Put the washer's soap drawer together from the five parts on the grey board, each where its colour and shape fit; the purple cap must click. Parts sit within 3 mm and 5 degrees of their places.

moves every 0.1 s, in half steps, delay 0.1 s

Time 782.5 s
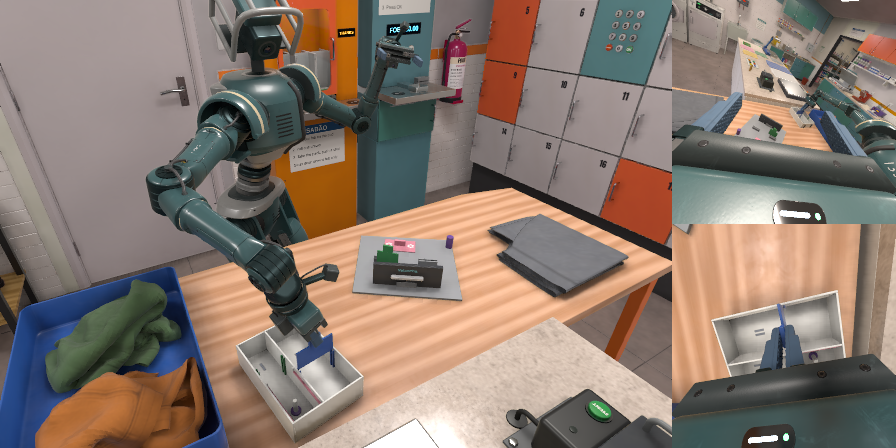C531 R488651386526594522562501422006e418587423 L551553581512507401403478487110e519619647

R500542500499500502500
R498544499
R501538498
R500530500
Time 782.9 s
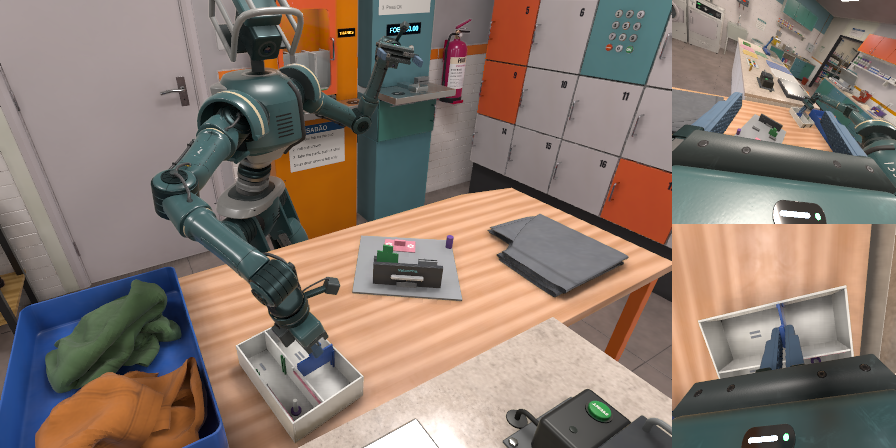C531 R488660386525594522562501422006e419590423 L551553581512507401403478487110e519619647

R500520500
R499510502
hold
hold
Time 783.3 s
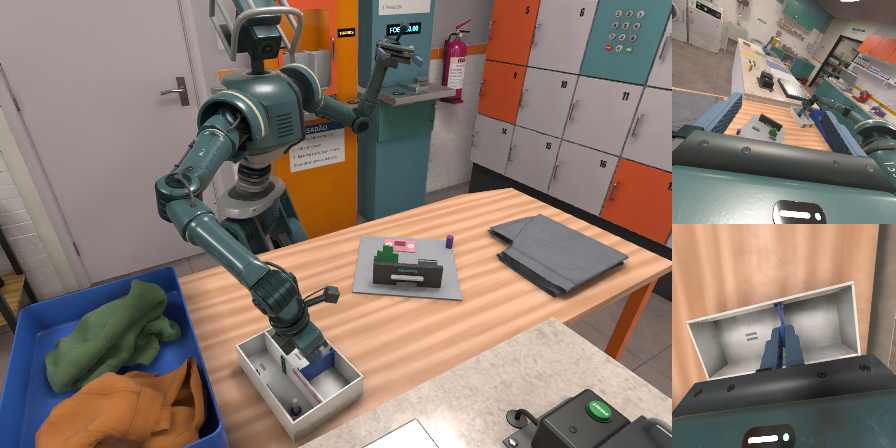C531 R488664386526594522562501422006e420591423 L551553582512507401403478487110e518619647

R500506500501500503513
hold
hold
R500500500500500500500
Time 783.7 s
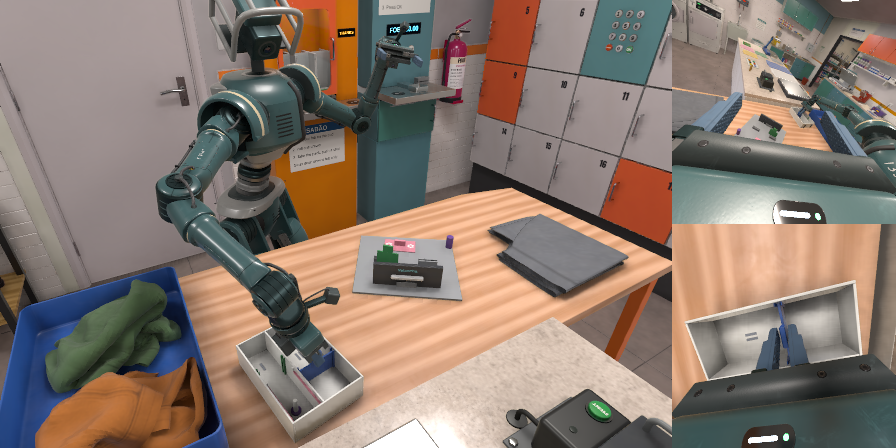C531 R488665386525594522562502422018e421592423 L551553581512507401403478487110e518619647

hold
hold
hold
R500486500
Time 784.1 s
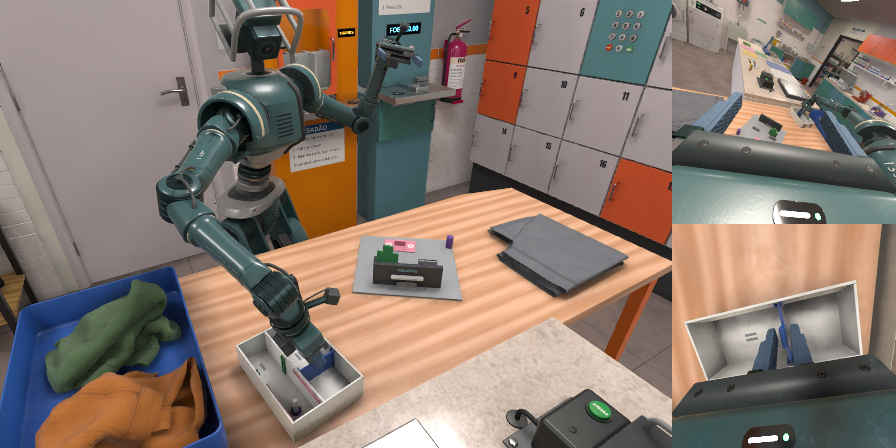C531 R488665386525594522562502422019e421592423 L551553581512507401403478487110e519619647

R501470503
R505444508500506500500
R511424519500512500512
R523418541500518500500
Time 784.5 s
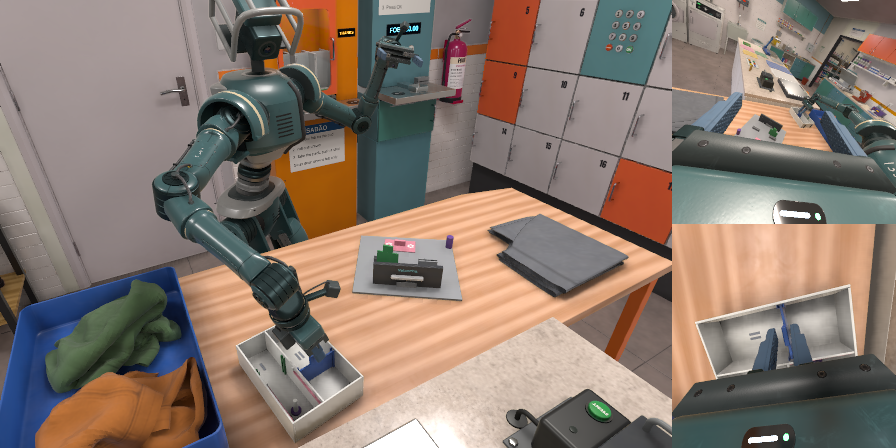C531 R489659387526594522561502421019e419589423 L551553581512507401403478487110e519619647

R532428564500522500500
R542446582500526500500
R547460590501528498500
R549474594503530499500
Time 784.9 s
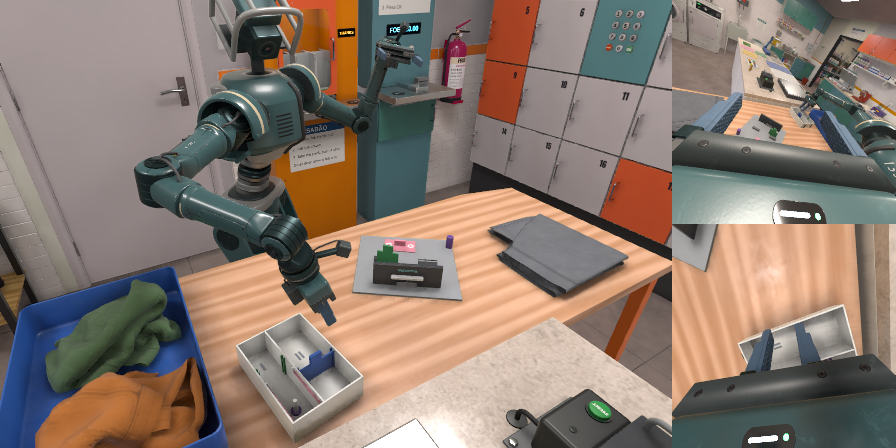C531 R493645397528595517550501414031e412582424 L551553581512507401403478487110e519619647

R551482595503532499500
R551490597502532501500
R551498597500534500500
R550504599502534501500e540522493
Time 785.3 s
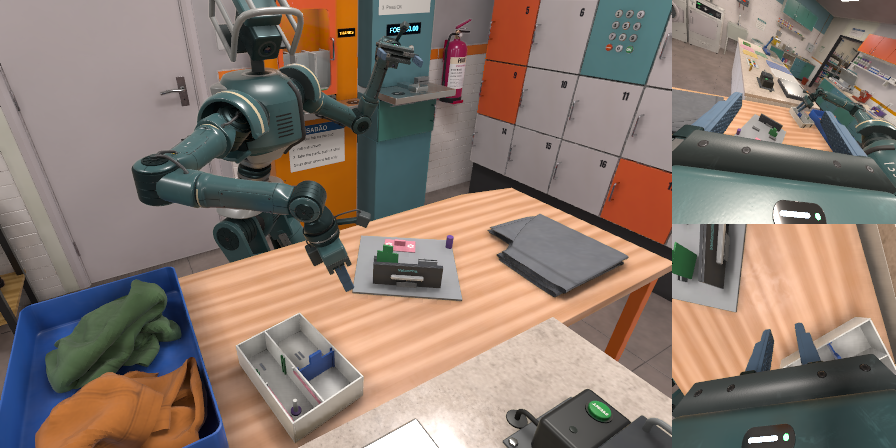C531 R505640418531595510528501404031e413582424 L551553581512507401403478487110e519619647

R551506597503534499500
R550508596503534499500
R547514597502534501500
R548516595502532501500
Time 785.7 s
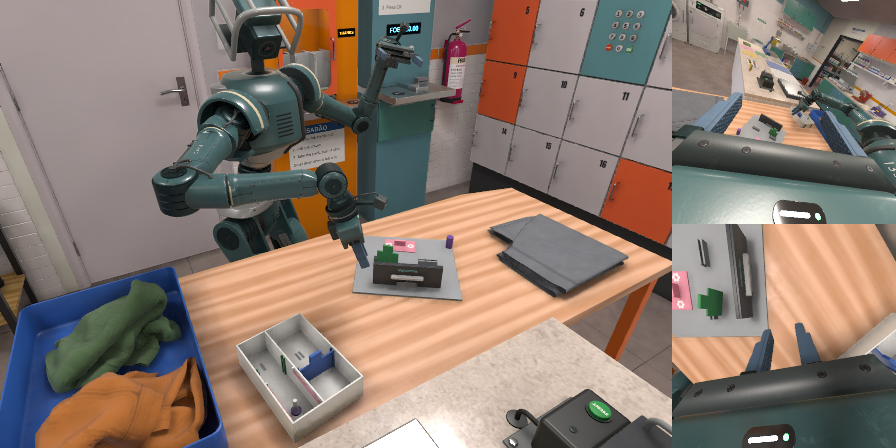C531 R515640439532595502504501400031e423588423 L551553581512507401403478487110e518619647

R550520596502530501500
R548522595500530500500
R546524594500528500500
R542528589502524501500
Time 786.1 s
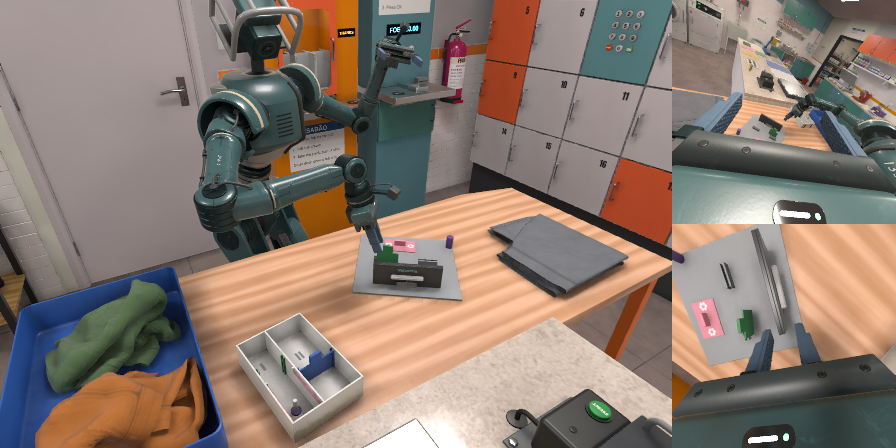C531 R525644459531595495482501402031e441599425 L551553581512507401403478487110e518619647

R538528577502518501500
R526522555500512500500
R516516534500506500500
R507508514500504500500
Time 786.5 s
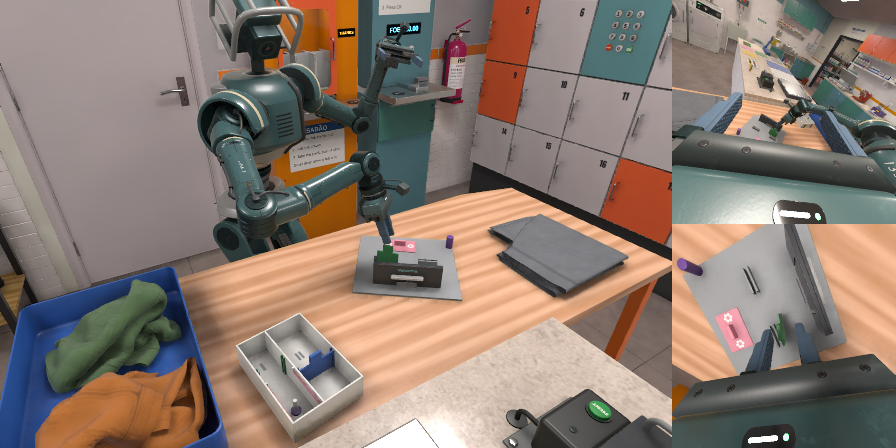C531 R533649475530595491469501405031e457607433 L551553581512507401403478487110e518619647

R502504504
hold
hold
hold
R497512501
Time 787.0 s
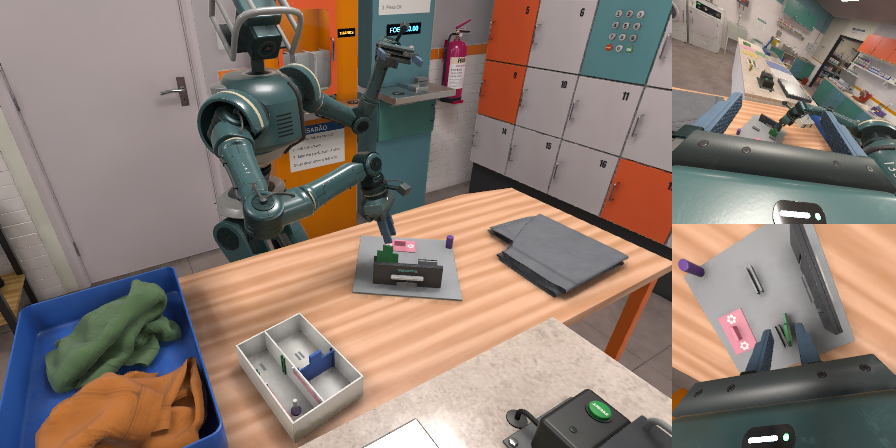C531 R534650477530595490467501406031e459608434 L551553581512507401403478487110e518619647

R494524501499498502500
R494534501
R498536499
R498534499
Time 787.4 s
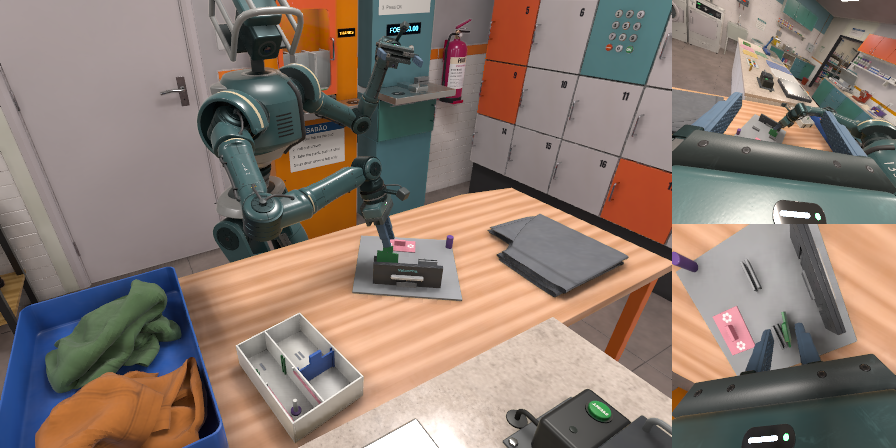C531 R533654477530595490468500405031e458609434 L551553581512507401403478487110e518619647

R500528500e497504501
R500516500
hold
hold
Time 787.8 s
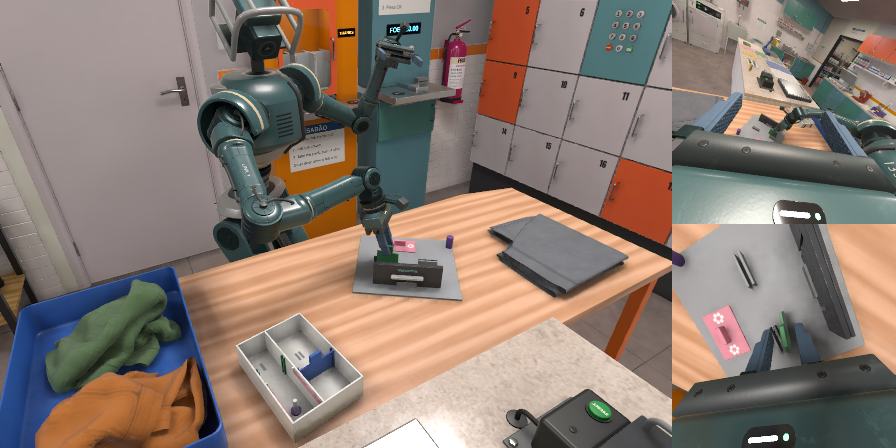C531 R533660477530595490468500405031e457611435 L551553581512507401403478487110e518619647

R500500500500500500469
hold
hold
hold
hold
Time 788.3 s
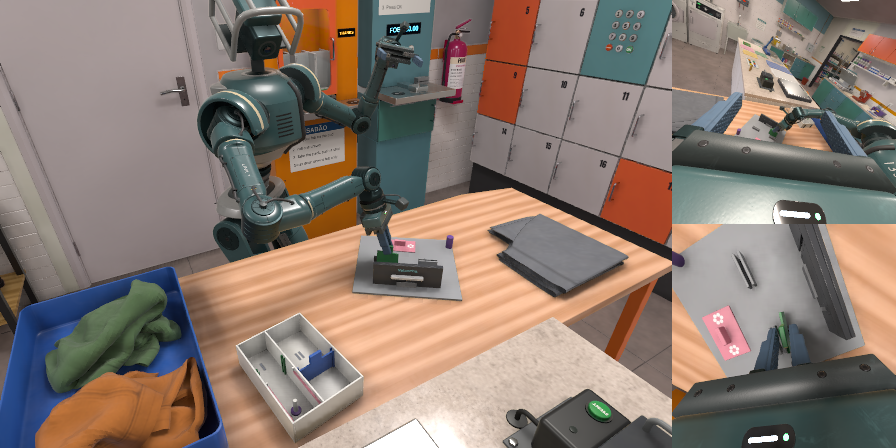C531 R533660477530595490468500405012e457611434 L551553581512507401403478487110e518619647

hold
hold
hold
R500486500
R498470499
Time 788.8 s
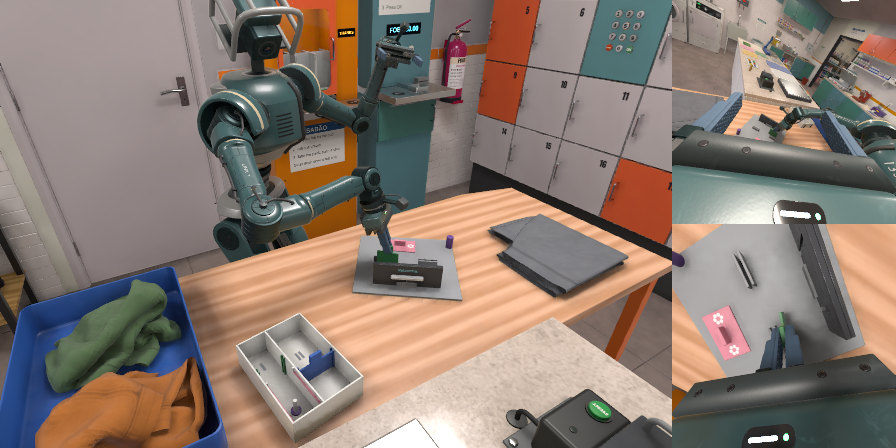C531 R533660477530595490468500405006e457611434 L551553581512507401403478487110e518619647

R496444495500496500500
R492426487500492500500
R477420466500486500500
R462422444500482500500
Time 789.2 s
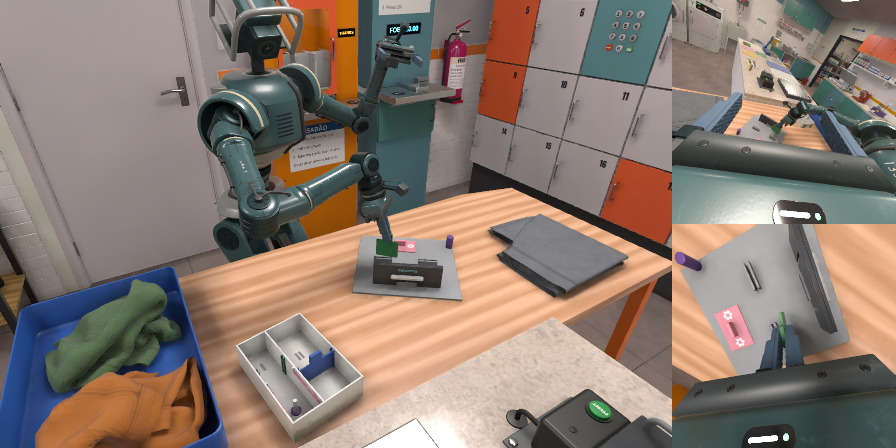C531 R531648475530595491472500404006e457607433 L551553581512507401403478487110e518619647

R447438427500478500500
R441456419500474500500
R438472412500474500500
R437480409500472500500
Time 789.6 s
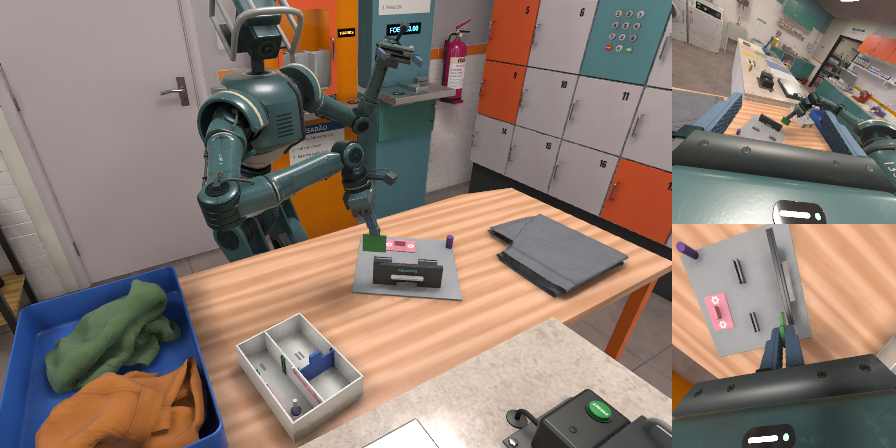C531 R522637462531595496486500401006e441597425 L551553581512507401403478487110e518619647

R434488410500470500500
R436494408498470499500
R436500408498470499500
R436502408499470502500
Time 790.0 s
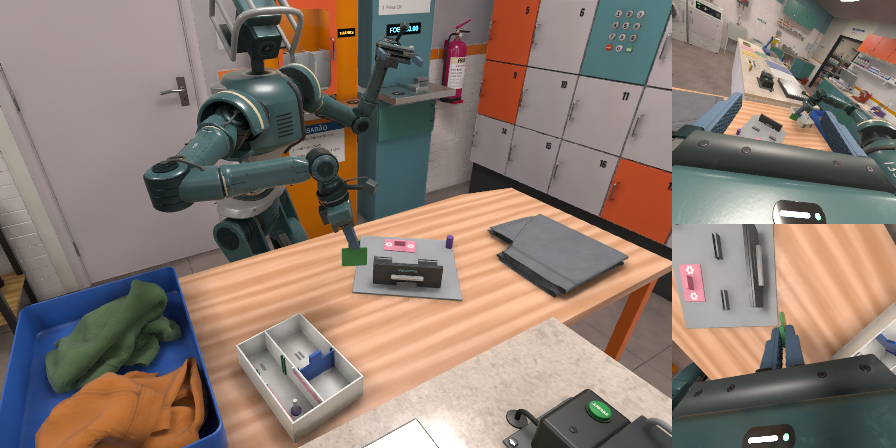C531 R507634441532595503509501400006e418585423 L551553581512507401403478487110e518619647

R434506410499470502500
R434508410500468500500
R433512409498468499500
R433514409497470501500e471484512
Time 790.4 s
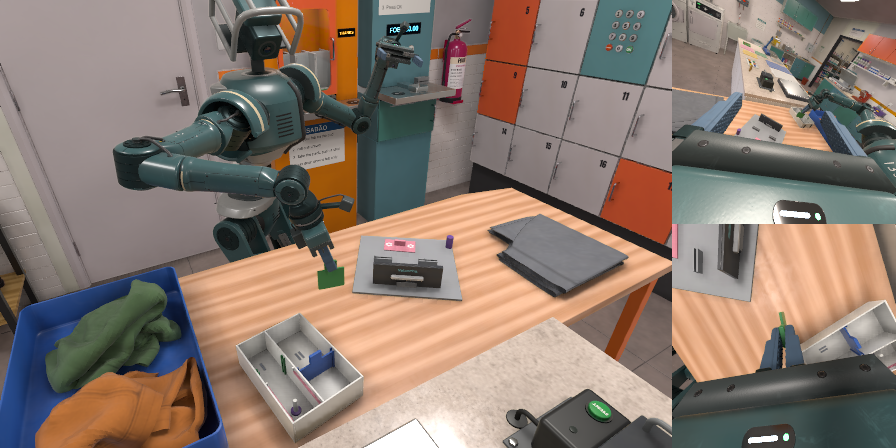C531 R493636422530595511530502405006e404575426 L551553581512507401403478487110e518619647

R434518410499472502500
R436520411499472502500
R434522410499474502500
R435524413497476501500
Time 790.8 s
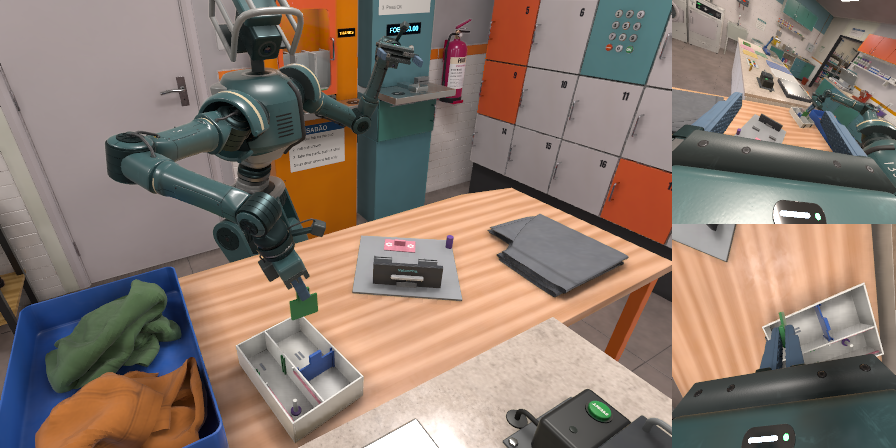C531 R480640403527595517549501413006e399572428 L551553581512507401403478487110e518619647

R439526418499478502500
R445526426500482500500
R461522446500488500500
R476516468497492501500
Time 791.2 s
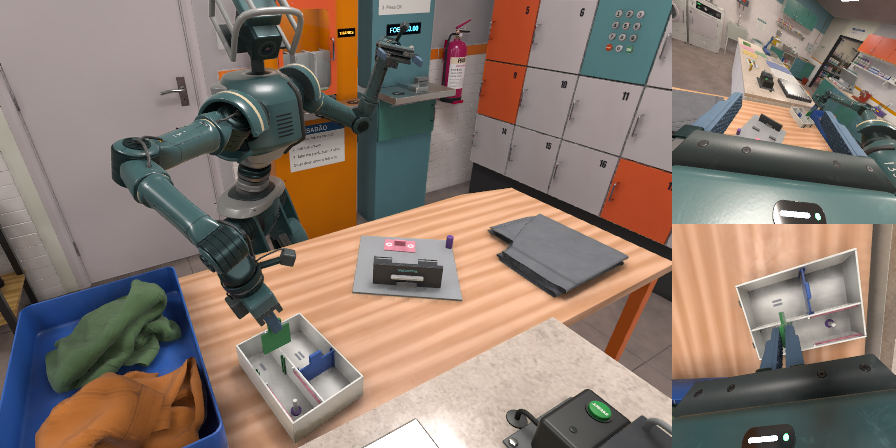C531 R468645387525595521560502420006e402574427 L551553581512507401403478487110e518619647

R488508485
hold
hold
hold
hold
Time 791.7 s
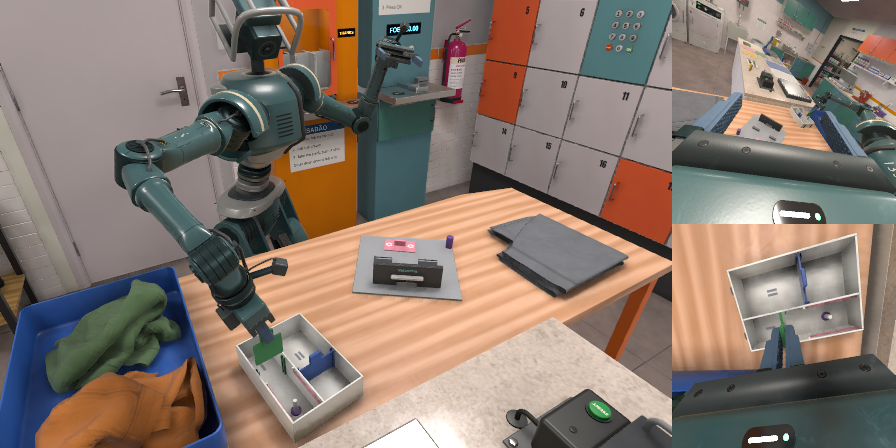C531 R466646384524595520562501422006e403575427 L551553581512507401403478487110e518619647

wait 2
R500506500
R498512499
R498516499
R500516500
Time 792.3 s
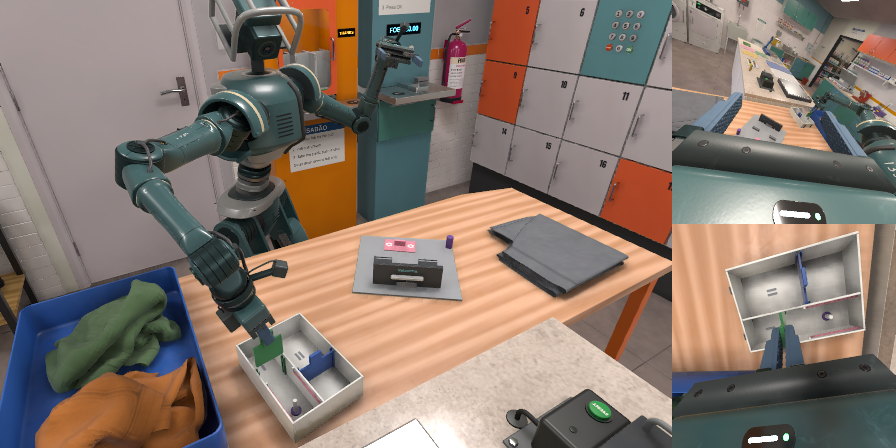C531 R466648384524595521562501422006e403576427 L551553581512507401403478487110e518619647

R500518500
R500522500
R501534498
R501542498
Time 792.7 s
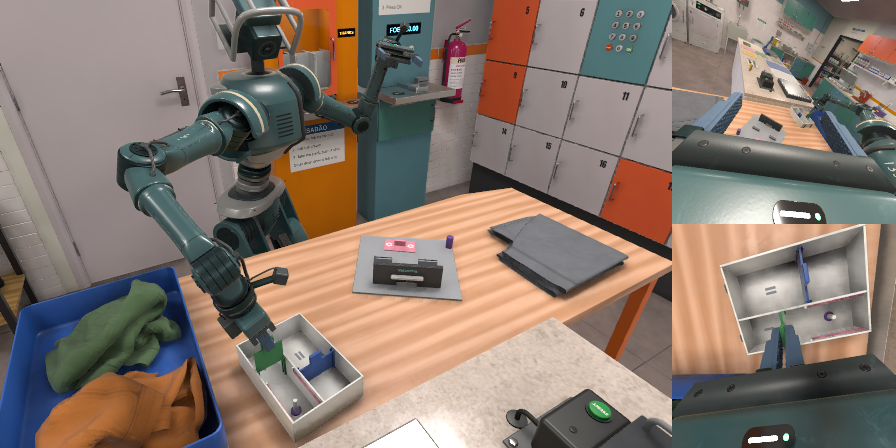C531 R466652384524595520562501422006e404577426 L551553581512507401403478487110e518619647

R500544500
R498538499
R500530500
R500520500
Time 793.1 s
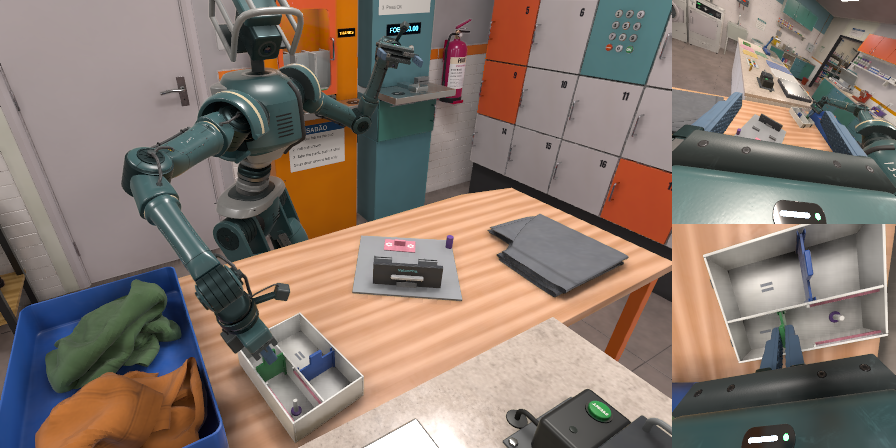C531 R466661383525595521562501422006e407579425 L551553581512507401403478487110e518619647

R499510502
hold
hold
R498504499
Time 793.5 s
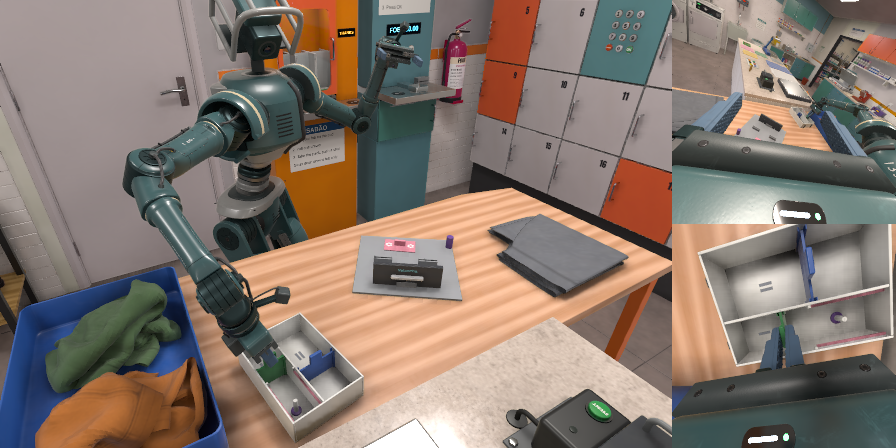C531 R466662384525595520562500421006e407580425 L551553582512507401403478487110e518619647

hold
hold
hold
R500504500501500503513
hold
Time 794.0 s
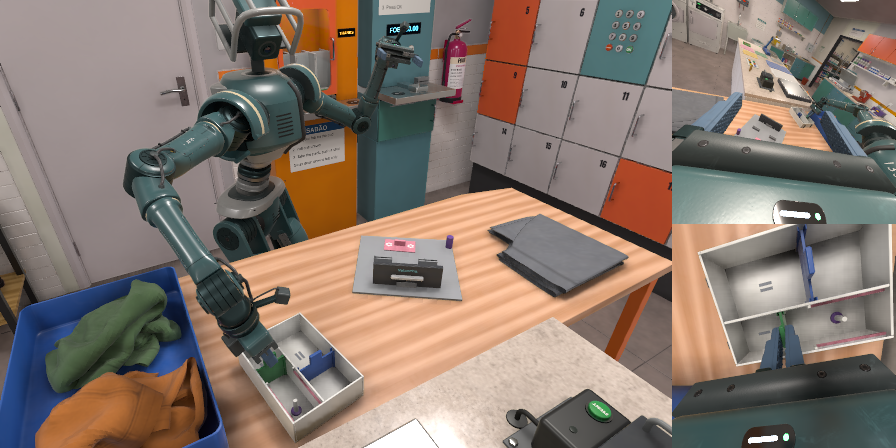C531 R466662384525595521562501422006e407580425 L551553582512507401403478487110e518619647

hold
hold
hold
hold
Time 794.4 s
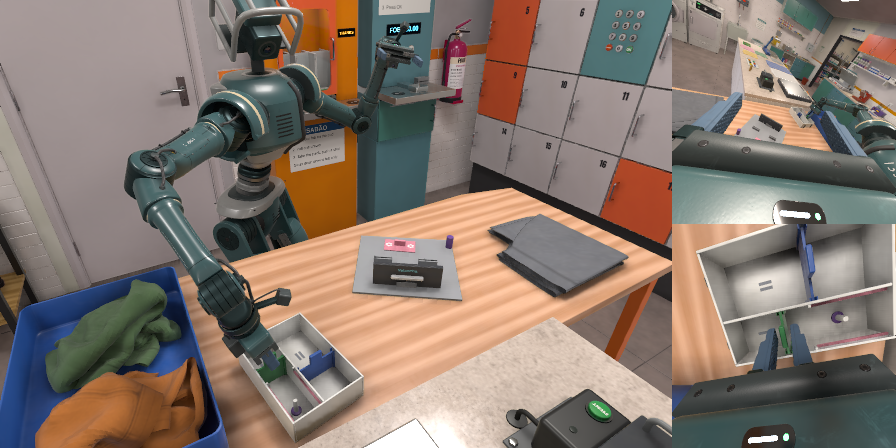C531 R466663384524595521562502422019e408580425 L551553581512507401403478487110e519619647

hold
hold
R500488500
R502474504500500500521
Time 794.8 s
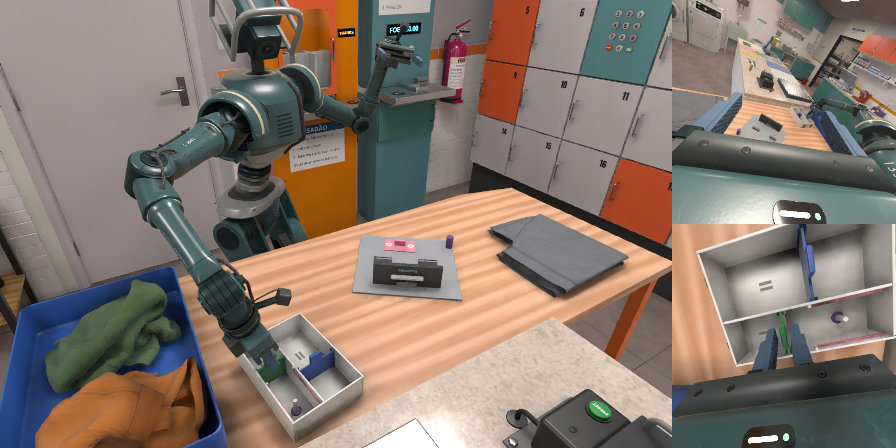C531 R466663384524595521562502422019e408580425 L551553581512507401403478487110e518619647

R517456518501504498500
R535448537501508498500
R557454556501514498500
R572466568499516497500
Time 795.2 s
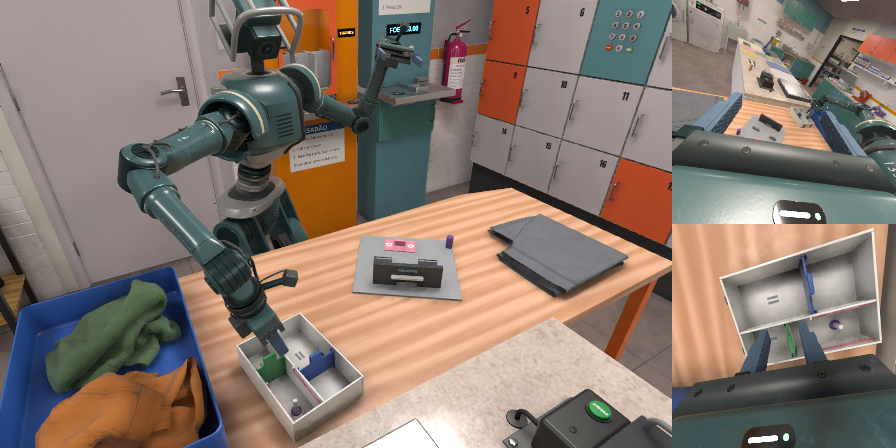C531 R471654389525595520559502419040e405577426 L551553581512507401403478487110e518619647

R577478576501518498500
R579482577501520498500
R579488577501522498500
R579490577501522498500
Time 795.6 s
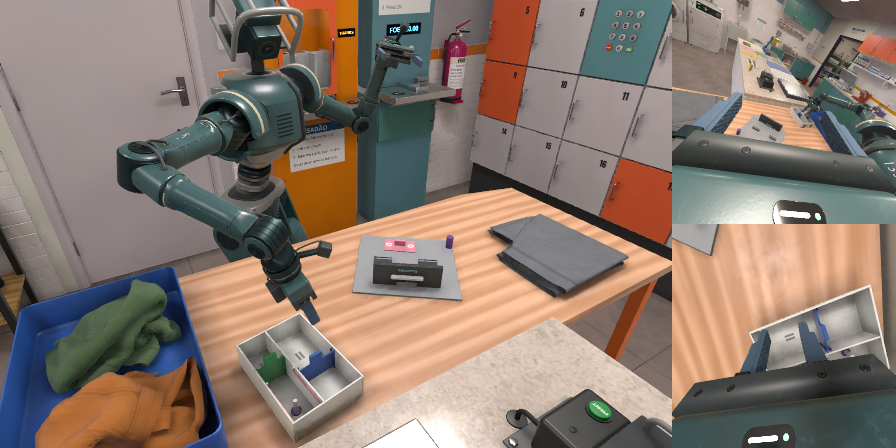C531 R487649404528595516547501412040e404576426 L551553581512507401403478487110e518619647

R579494580501522498500
R579494577501524498500
R577496576501526498500
R577498576501526498500
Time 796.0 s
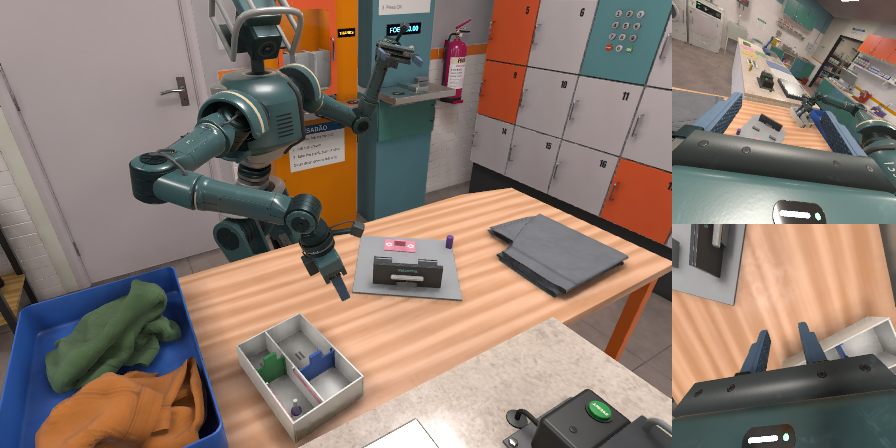C531 R503647421531594511532500405040e410581424 L551553581512507401403478487110e518619647

R578500579501526498500e565536492
R579500577502526497500
R579500577501528498500
R576504578501528498500
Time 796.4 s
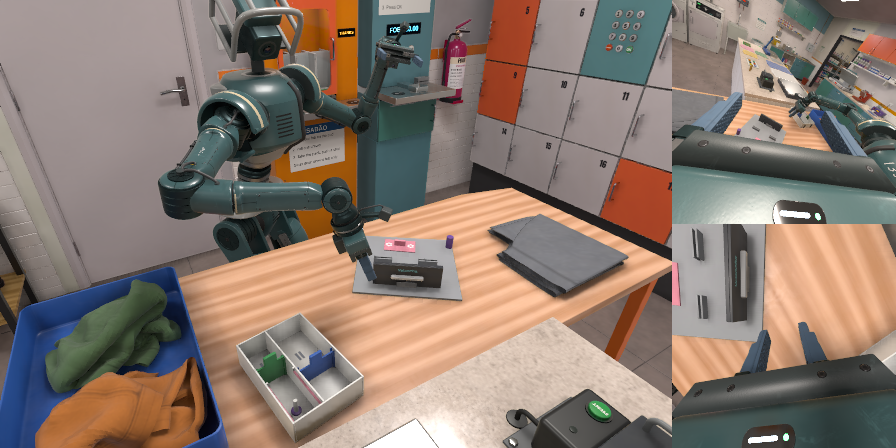C531 R519647437534594505514500401040e423589423 L551553581512507401403478487110e519619647

R578504579501528498500
R577506576501526498500
R577506576501526498500
R576508578501526498500
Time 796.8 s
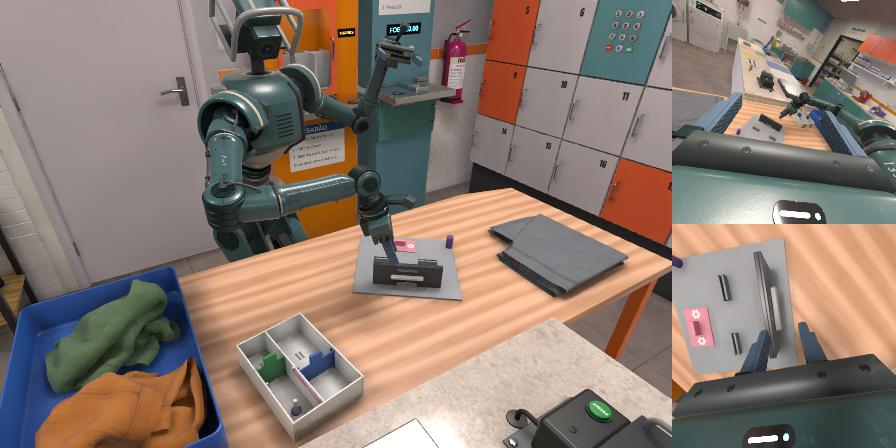C531 R535648453535594498495500400040e442597425 L551553581512507401403478487110e519619647

R576508578501526498500
R577510576501526498500
R577510576501524498500
R574514577500524500500
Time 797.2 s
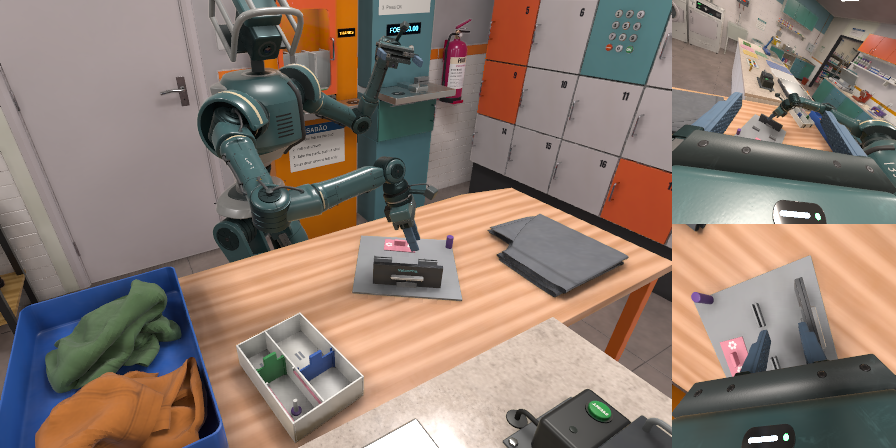C531 R551649469535593492476500403040e463604434 L551553581512507401403478487110e519619647

R574514577500522500500
R574516577500520500500
R574520577499520497500
R574522574499518497500
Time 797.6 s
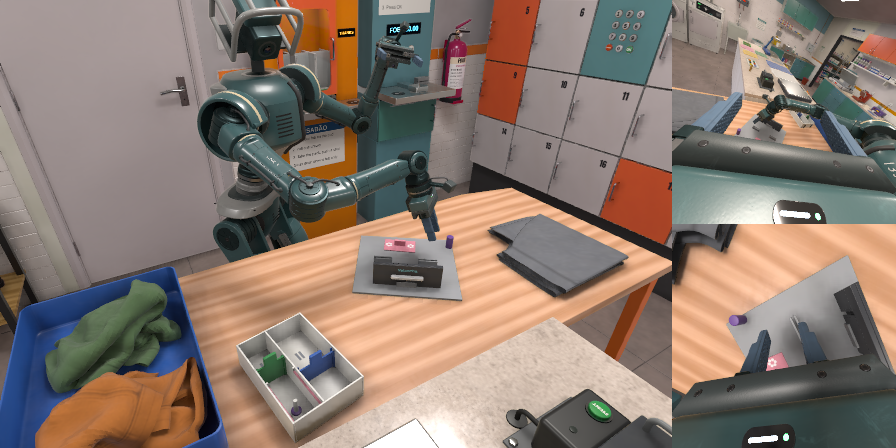C531 R567652485533593486462500408040e482607450 L551553581512507401403478487110e519619647

R567528570501516498500
R559528560501512498500
R542524542498508499500
R525518524498504499500
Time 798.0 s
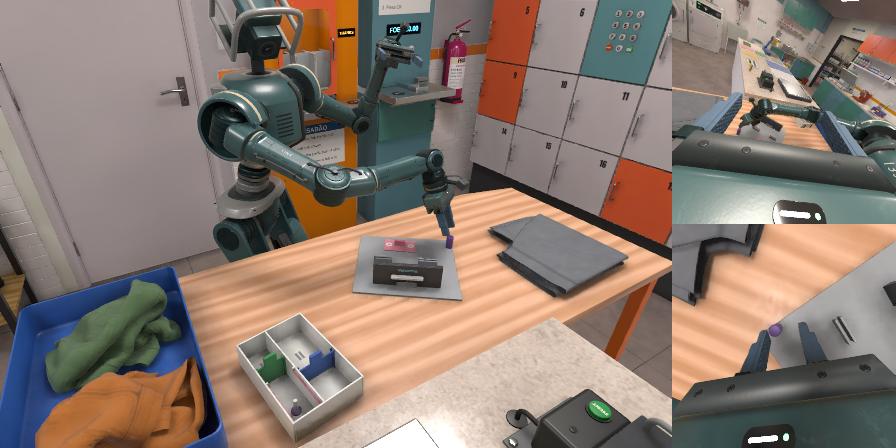C531 R580657499532593483452500412040e495607469 L551553581512507401403478487110e519619647

R511510509501502498500
R505504503
R502502501
R500502500500500500500
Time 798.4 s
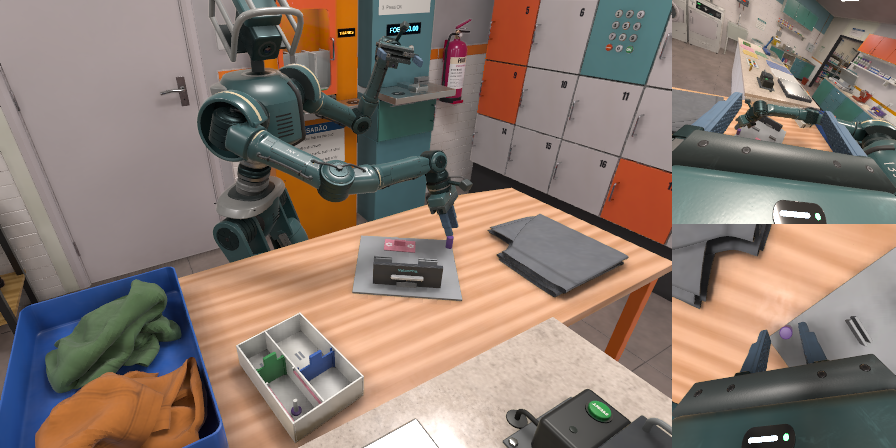C531 R582659501533593482450501413040e497607475 L551553581512507401403478487110e519619647

hold
hold
R499510502
R497522501499502502500
R497532501
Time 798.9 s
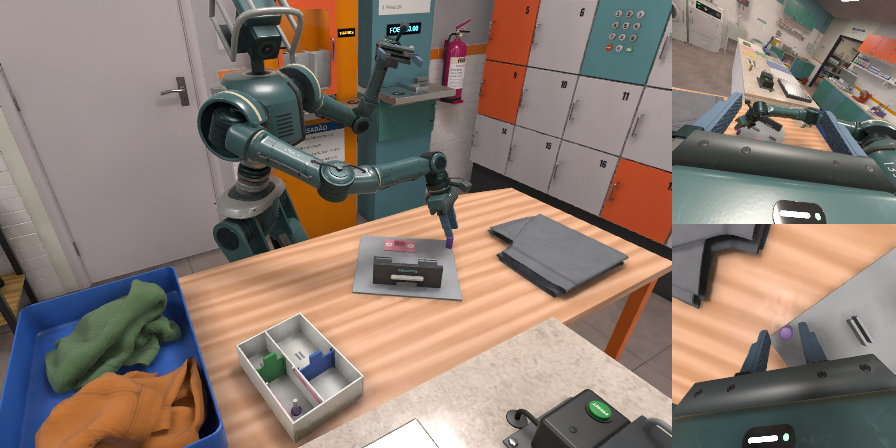C531 R582661501532593482450501413040e497607475 L551553581512507401403478487110e519619647

R500534500
R500532500
R500526500
R500514500
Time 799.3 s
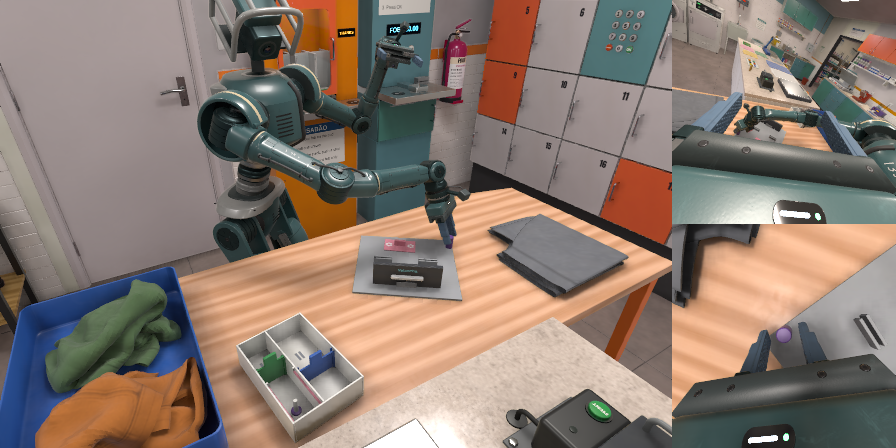C531 R582667501532593481449500414040e497610477 L551553581512507401403478487110e519619647

R500504500
hold
R501500498500500500460
hold
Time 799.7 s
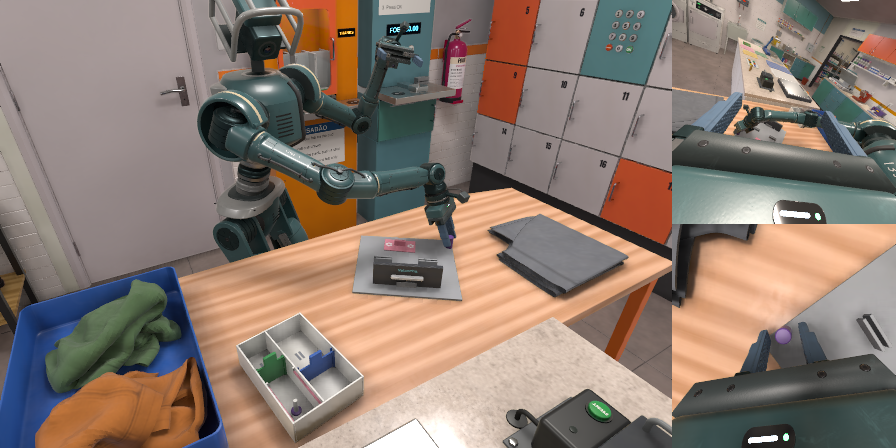C531 R582668501532593481450500414039e497610478 L551553581512507401403478487110e519619647

R500500500
hold
hold
hold
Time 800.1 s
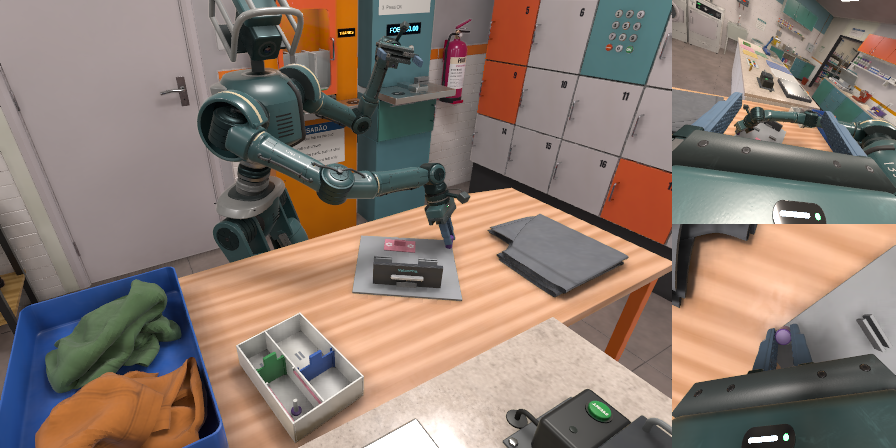C531 R582668501532593481450500414019e497610478 L551553581512507401403478487110e519619647

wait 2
R498486499
R495472492500504500500
R481456474500510500500
R465448451500516500500
R450450430502522501500
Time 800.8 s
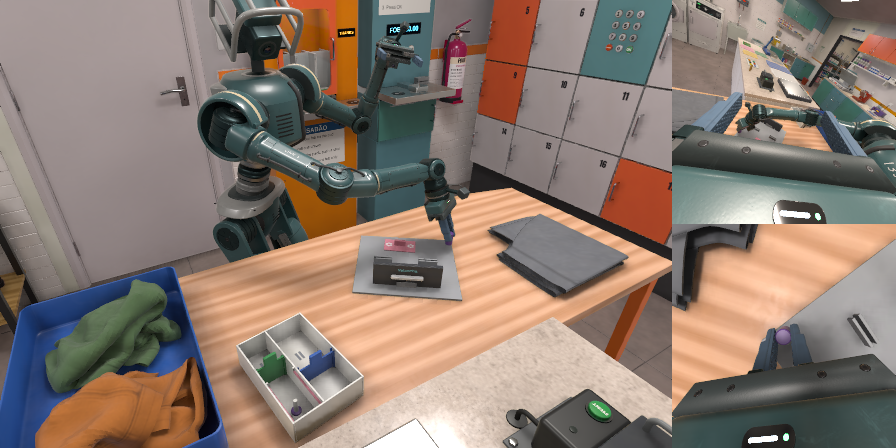C531 R580663499531593480447500415019e496609474 L551553582512507401403478487110e519619647

R441458419501526503500
R435464413499528502500
R433468409499530502500
R431474408501532503500
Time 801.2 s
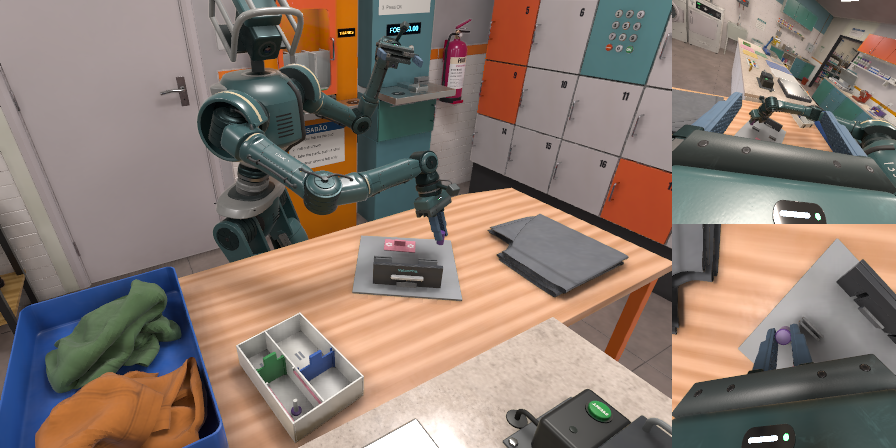C531 R569654483527593475433500426019e488607458 L551553581512507401403478487110e519619647

R431478408502534501500
R432480411500536500500
R433480409499536502500
R431484408499538502500
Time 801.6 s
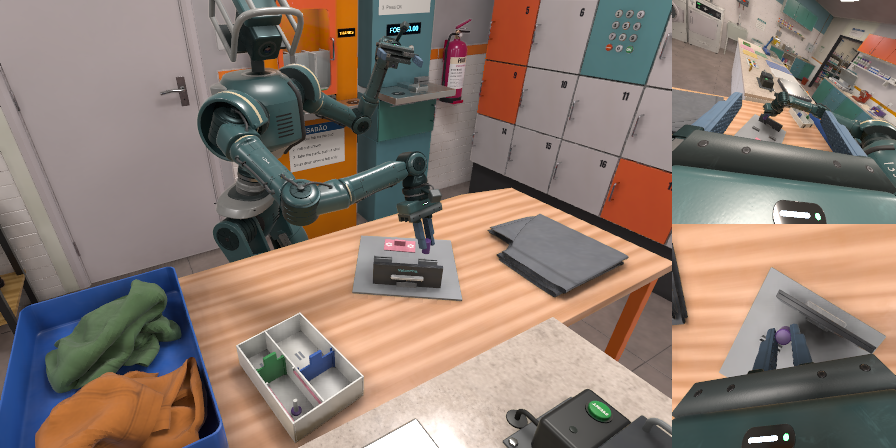C531 R555649464521593470417500444019e477606445 L551553581512507401403478487110e519619647

R430486409499538502500
R431486412500538500500
R432486413502538501500
R433490412501538503500
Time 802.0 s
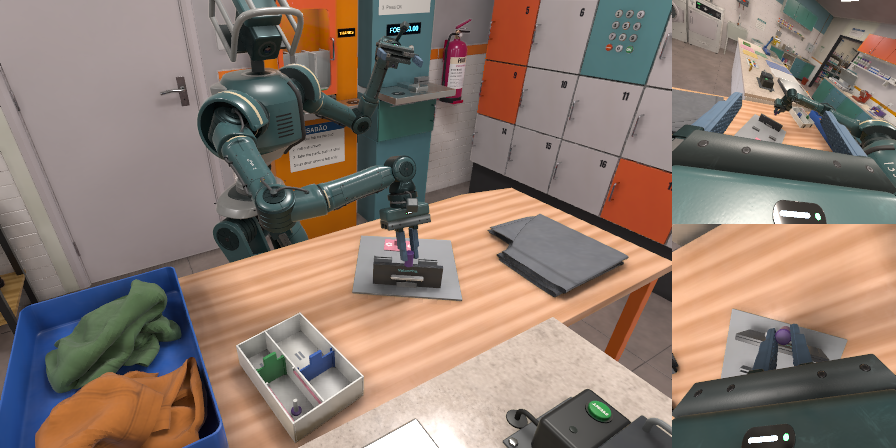C531 R540646445512593466405500468019e464605435 L551553581512507401403478487110e519619647

R434492414499538502500
R432492413500538500500
R432492413500536500500
R432494411499538502500
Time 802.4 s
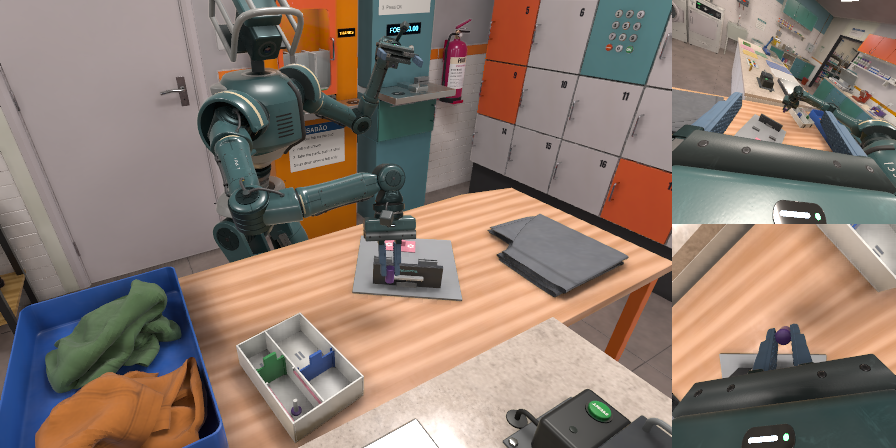C531 R527644427501593464400500495019e452602429 L551553581512507401403478487110e519619647

R432496413499538502500
R431498412500538500500
R429500411500536500500
R429504411500536500500
